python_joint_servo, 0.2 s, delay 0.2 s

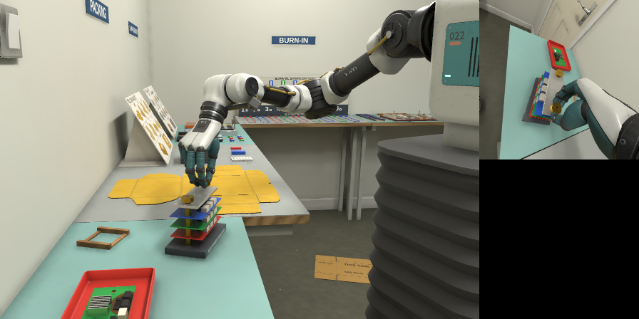R joints 0 61 116 71 -65 -13, 429 -367 932, -1 -1 -100, 82 58 -1, 19, tips 15 30 124, 25 64 126, 6 64 126, -10 41 58, -22 40 52. Torso joints 364. Base. Camera 757 499 1190, -42 -88 -22, -90 43 0
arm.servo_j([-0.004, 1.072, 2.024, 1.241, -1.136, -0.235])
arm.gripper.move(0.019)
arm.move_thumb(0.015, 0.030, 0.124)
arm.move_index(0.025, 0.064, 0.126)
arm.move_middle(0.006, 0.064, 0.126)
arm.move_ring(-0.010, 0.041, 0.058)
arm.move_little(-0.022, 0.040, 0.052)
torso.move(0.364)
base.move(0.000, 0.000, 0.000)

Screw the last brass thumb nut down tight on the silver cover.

arm.servo_j([-0.039, 0.801, 2.181, 0.539, -1.363, 0.510])
arm.gripper.move(0.004)
arm.move_thumb(0.017, 0.043, 0.121)
arm.move_index(0.023, 0.056, 0.123)
arm.move_middle(0.006, 0.056, 0.123)
arm.move_ring(-0.011, 0.042, 0.057)
arm.move_little(-0.021, 0.041, 0.052)
